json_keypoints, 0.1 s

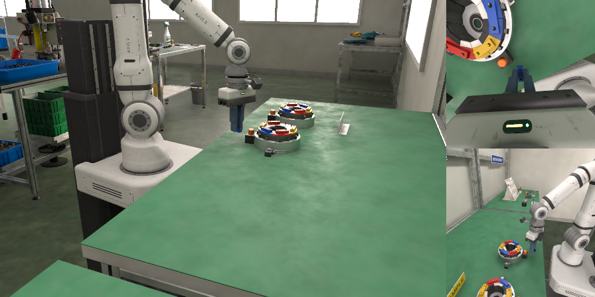R 293 154 50, 0 0 -100, -30 -95 0, 11. Base. Camera 848 -796 389, -50 79 -35, 84 54 1
{"arm": {"points": [292.7, 154.6, 170.2, 297.6, 169.5, 50.2, 288.3, 139.4, 50.2]}, "base": [0.0, 0.0, 0.000]}

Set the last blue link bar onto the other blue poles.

{"arm": {"points": [331.6, 179.5, 206.1, 334.8, 188.7, 86.1, 328.6, 169.7, 86.1]}, "base": [0.2, 0.0, 0.000]}
